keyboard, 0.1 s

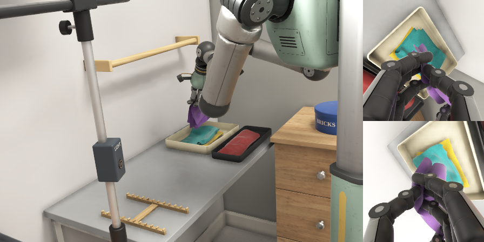R 104 431 1668, -36 89 29, 42 43 -80, 1, tips 0 -12 143, 23 -7 143, 0 6 148, -23 -4 144. L 13 431 1578, -26 90 34, -17 -39 91, 0, tips 0 8 144, 23 4 143, 0 -9 149, -23 7 143. Base. Camera 1393, -3 31 95, 100 9 0

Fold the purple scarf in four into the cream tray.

R> f3 x1 L> f3
